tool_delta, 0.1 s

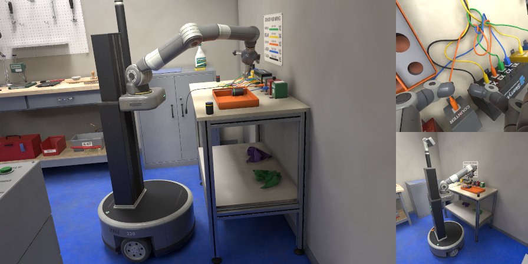R 293 300 2097, -1 87 49, 41 -44 80, 23, tips 0 -25 158, 30 125 157, 0 22 160, -30 125 157. Base. Camera 1274, -2 30 95, 100 8 0

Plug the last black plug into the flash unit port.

R541500501508498537499t500500500i500500500m500501500r500500500 B500500500
